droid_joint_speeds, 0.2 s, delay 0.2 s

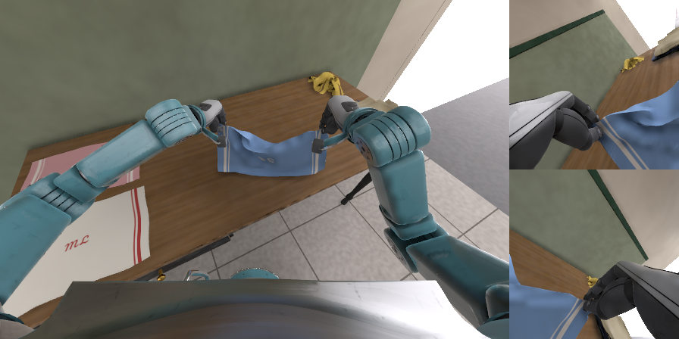R joints 33 23 -25 139 0 -100 35, 491 -190 1060, 42 -3 -91, 91 -6 42, 0, tips 15 38 124, 22 49 125, 4 46 124. L joints 55 34 -55 119 17 -78 53, 547 108 1008, 33 -7 -94, -92 18 -34, 0, tips 18 -45 121, 23 -56 125, 6 -52 124. Torso joints 324. Base. Head 0 55. Camera 134 0 1369, 57 0 -82, 0 -100 0

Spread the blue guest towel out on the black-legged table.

[0.07, -0.04, -0.01, 0.01, -0.03, -0.10, 0.00, 1.00, 0.000, 0.000, 0.000, 0.000, 0.000, 0.000, 0.000, 0.000, 0.000, 0.00, 0.21, 0.17, 0.34, 0.04, -0.21, 0.07, 1.00, 0.000, 0.000, 0.000, 0.000, 0.000, 0.000, 0.000, 0.000, 0.000, 0.000, 0.000, 0.000, 0.00, 0.00, 0.00]
